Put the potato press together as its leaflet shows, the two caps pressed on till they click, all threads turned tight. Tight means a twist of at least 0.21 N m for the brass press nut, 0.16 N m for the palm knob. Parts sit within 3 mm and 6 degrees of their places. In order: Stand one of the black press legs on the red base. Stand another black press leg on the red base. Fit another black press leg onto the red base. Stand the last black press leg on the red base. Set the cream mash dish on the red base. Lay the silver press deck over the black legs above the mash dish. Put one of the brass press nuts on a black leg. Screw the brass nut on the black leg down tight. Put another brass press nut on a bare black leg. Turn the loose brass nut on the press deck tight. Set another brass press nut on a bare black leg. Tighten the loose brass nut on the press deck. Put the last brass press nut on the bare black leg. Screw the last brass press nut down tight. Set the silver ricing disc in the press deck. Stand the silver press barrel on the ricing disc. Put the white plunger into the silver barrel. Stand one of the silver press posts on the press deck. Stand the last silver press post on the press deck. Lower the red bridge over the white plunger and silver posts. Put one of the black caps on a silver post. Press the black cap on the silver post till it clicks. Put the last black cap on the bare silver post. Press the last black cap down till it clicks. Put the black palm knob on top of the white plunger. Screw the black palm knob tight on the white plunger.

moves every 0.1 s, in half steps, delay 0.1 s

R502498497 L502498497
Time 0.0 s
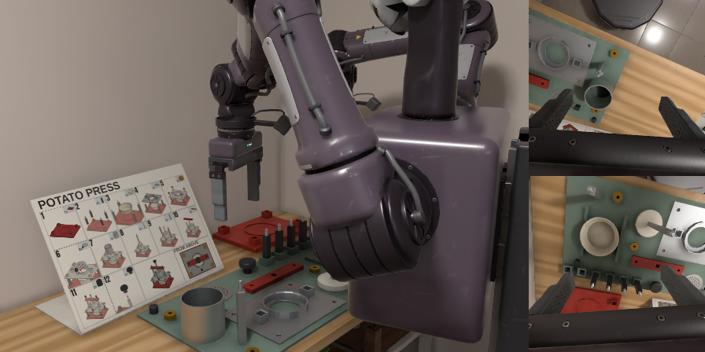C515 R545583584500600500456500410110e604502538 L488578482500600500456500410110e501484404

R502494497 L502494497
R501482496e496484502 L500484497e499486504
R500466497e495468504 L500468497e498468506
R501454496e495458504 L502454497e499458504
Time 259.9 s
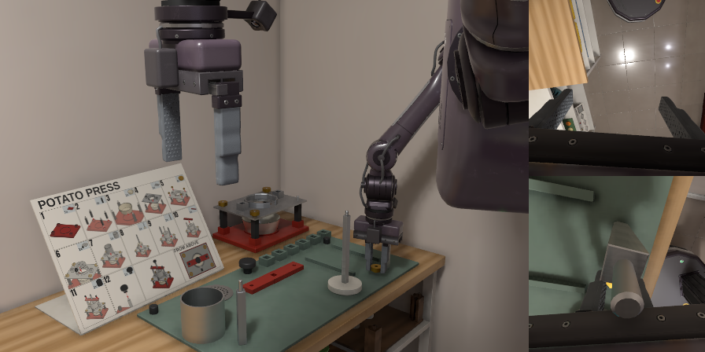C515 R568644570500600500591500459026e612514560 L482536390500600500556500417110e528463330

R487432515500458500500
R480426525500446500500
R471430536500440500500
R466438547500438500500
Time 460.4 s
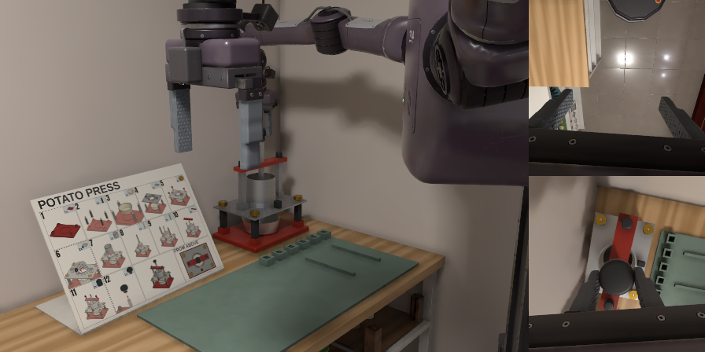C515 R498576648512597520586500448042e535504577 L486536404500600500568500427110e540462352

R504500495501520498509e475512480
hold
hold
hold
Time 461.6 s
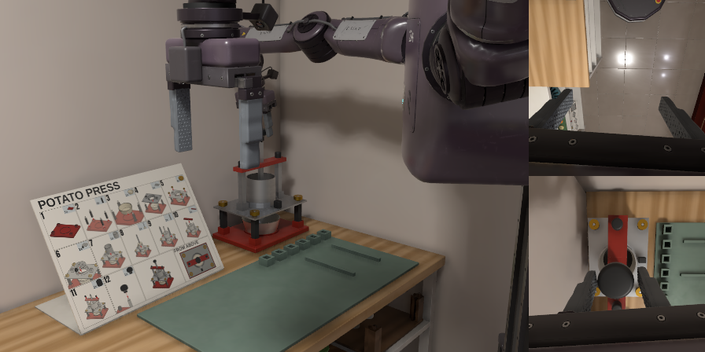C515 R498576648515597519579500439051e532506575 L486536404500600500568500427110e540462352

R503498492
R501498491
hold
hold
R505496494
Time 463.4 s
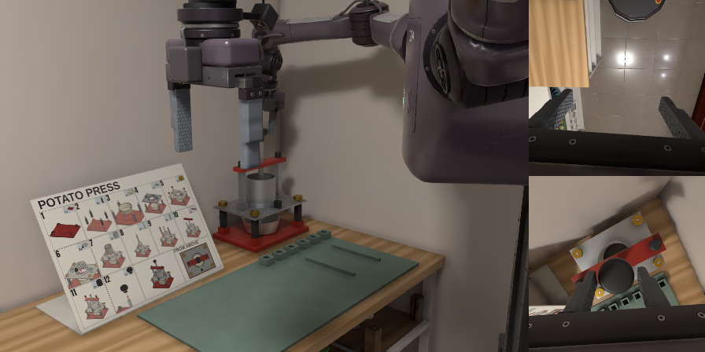C515 R497576647485597518577500563051e566499590 L486536404500600500568500427110e540462352

R499498494500406500500e506512502
R501498496500406500500
R501498496500406500500
R501496496502406501500
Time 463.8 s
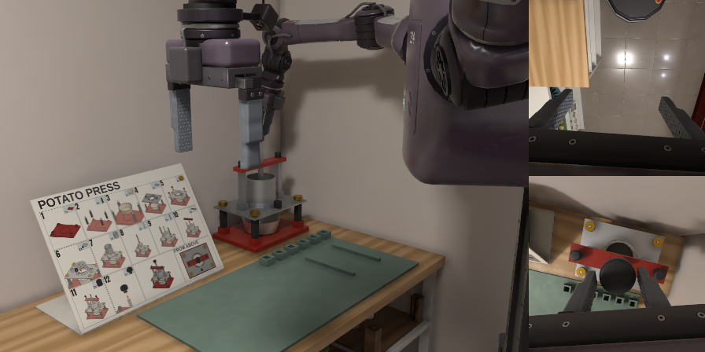C515 R497576647477597506526500597051e565500590 L485536404500600500568500427110e540462352

R504498495500406500500
R504496495500422500487
R499494494502460501500
hold
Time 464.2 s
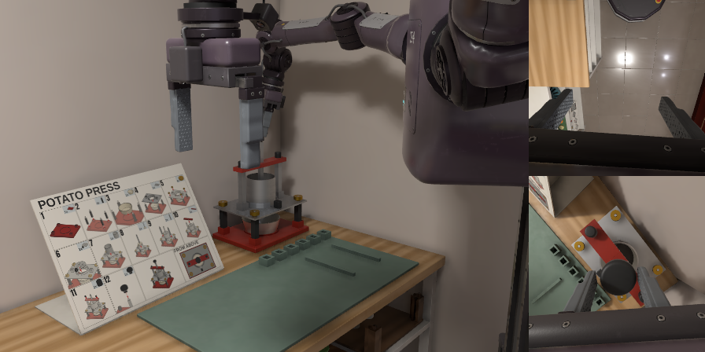C515 R496576647477597494473500596051e553500586 L485536404500600500568500427110e540462352

hold
R506496495500500500500
hold
R504500495500518500500
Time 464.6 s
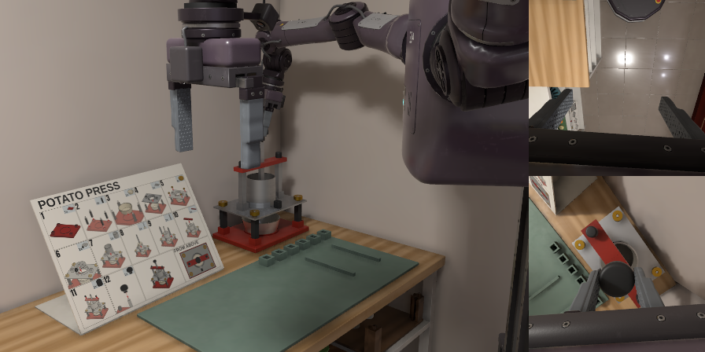C515 R497576647477597494473500596042e553500586 L486536404500600500568500427110e540463352

R504502495500556500495
R505502496500584500500
R507502497500594500500
R506502499498596499500
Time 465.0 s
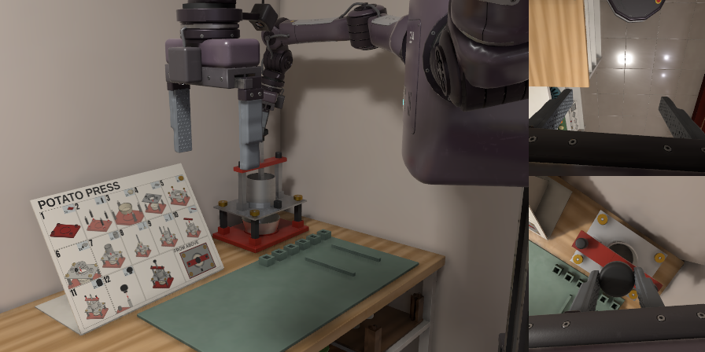C515 R497576647477597507526499597042e566502590 L486536404500600500568500427110e540462352

R504502498498596499500
R502502497500596500500e491494499
R504502495500596500500
R505502496500596500500
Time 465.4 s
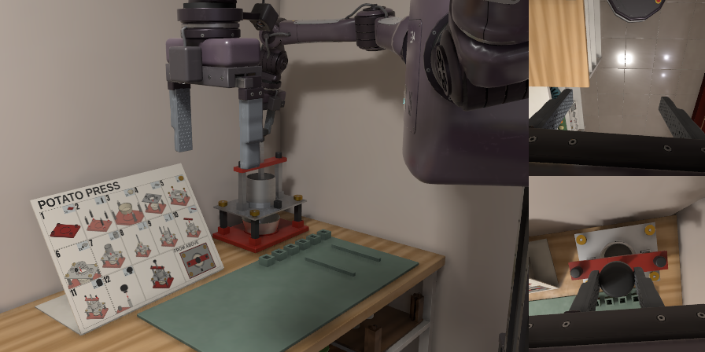C515 R497576647487597520583500555042e566501590 L485536404500600500568500427110e540462352

R505502496498596499500
R505502496498596499500
R505500496498596499500
R505500494500582500500
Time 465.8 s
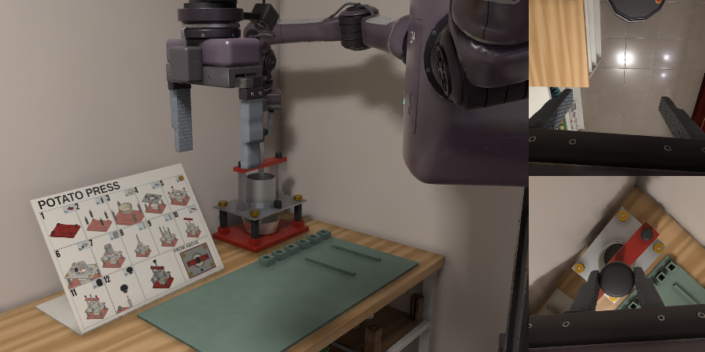C515 R497576648503597523599500487042e553501587 L486536404500600500568500427110e540462352

R505500494501556498500
R505502494500538497500
R506502495498532499500e441508469
R507502493498530499500e441512462
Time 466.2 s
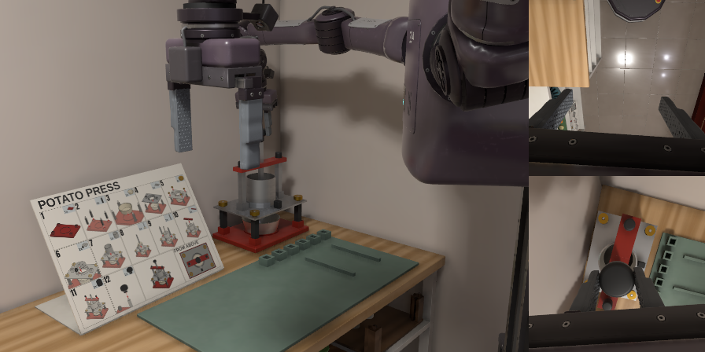C515 R497576647511597521589500454042e541503581 L486536404500600500568500427110e540462352

R506502495500528497500e434528455
R503500492501526498510e445532460
R503500492501518498509e472518477
hold
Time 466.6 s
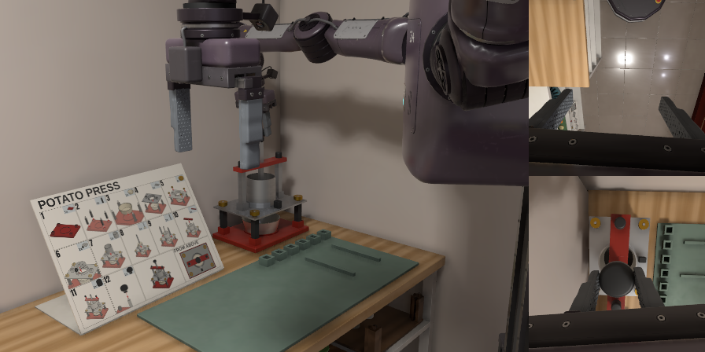C515 R497576647515597519579500438044e531507574 L485536404500600500568500427110e540462352

R505500494
R506500495500498500500
R509498494500486500500e524482518
R506498495500470500500
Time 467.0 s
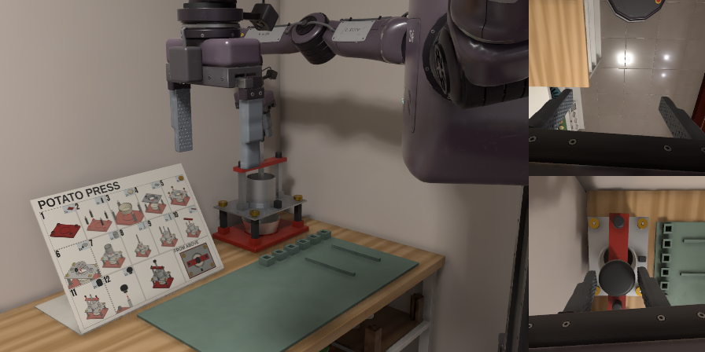C515 R497577647515597519581499442051e533505576 L485536404500600500568500427110e540462352

R504494495500462500500
R505494494500460500500e552488530
R502494494500458500500e550492524
R502496497500438500500
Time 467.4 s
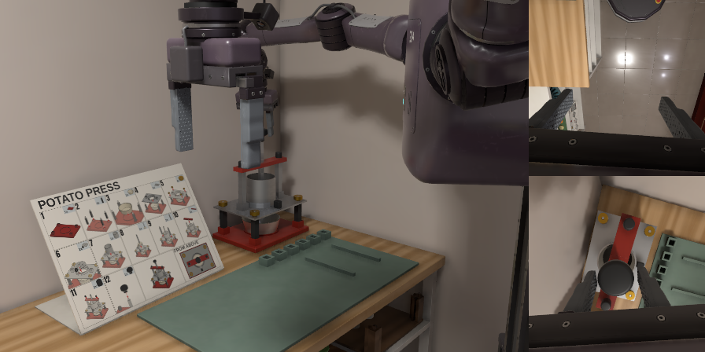C515 R497576647508597523595499468051e547500584 L486536404500600500568500427110e540462352

R501498496500418500500
R502498497500408500500
R502498497499406502500
R502498497499406502500
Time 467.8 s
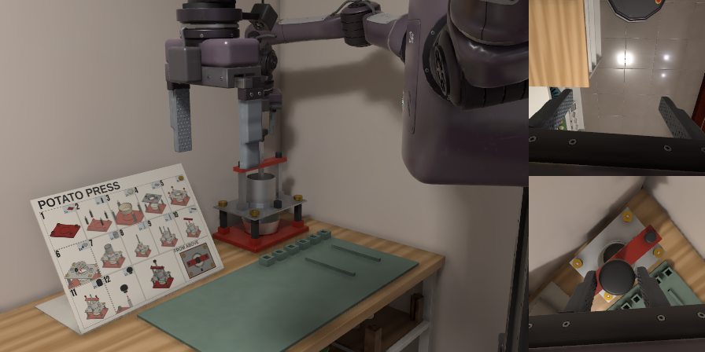C515 R497576647492597522594499534051e562499589 L486536404500600500568500427110e540462352

R501498496502406501500
R499498494502406501500
R501498496500406500500
R501496496500404500500
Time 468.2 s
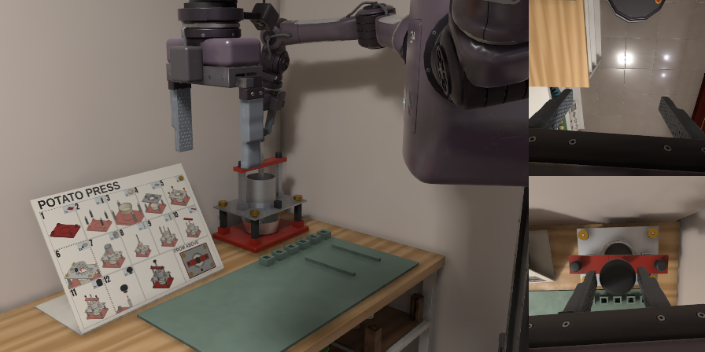C515 R497576647479597512549500587051e567500590 L486536404500600500568500427110e540462352

R502496494500404500500
R504498495500406500500
R504498495500412500487e413506477
R501496496502444501500
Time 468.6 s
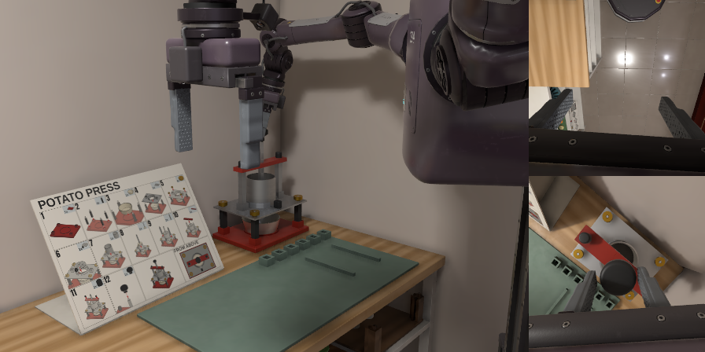C515 R497576647477597495481500598051e555500587 L486536404500600500568500427110e540462352

hold
hold
hold
hold
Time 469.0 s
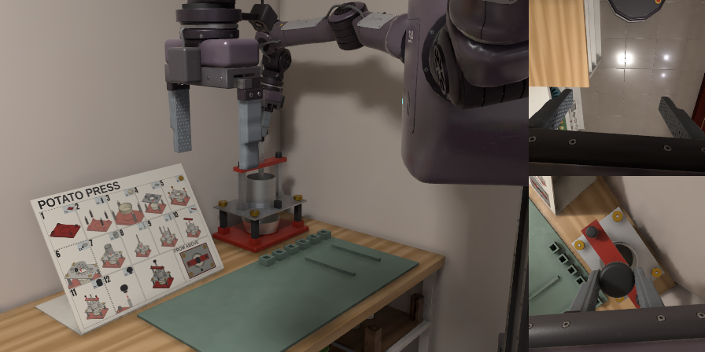C515 R497576647477597494473500596042e553500587 L486536404500600500568500427110e540462352

R505498494500506500495
R504500495498540499500
R504500495498576499500
R505500496500592500500
